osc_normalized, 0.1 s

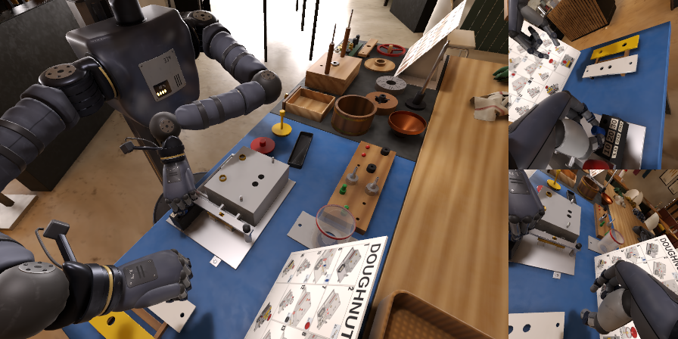R 543 -371 167, 0 0 -100, 34 94 0, 18, tips 15 24 124, 15 70 125, 6 44 74, -10 40 66, -21 38 59. L 365 -225 76, 2 1 -100, -75 67 -1, 5, tips 17 -32 124, 17 -60 126, 7 -45 63, -11 -43 56, -22 -42 51. Base. Camera 762 -371 625, -43 50 -75, 80 60 -5

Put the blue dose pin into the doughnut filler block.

[0.000, 0.000, 0.000, 0.000, 0.000, 0.000, 0.61, 0.000, 0.000, 0.000, 0.000, 0.000, 0.000, 0.000, 0.000, 0.000, 0.000, 0.000, 0.000, 0.000, 0.000, 0.000, 0.000, 0.000, 0.000, 0.000, 0.000, 0.000, 0.80, -0.001, 0.012, 0.001, 0.001, -0.010, 0.001, 0.000, 0.000, 0.000, 0.000, 0.000, 0.000, 0.000, 0.000, 0.000, 0.000, 0.000, 0.000]
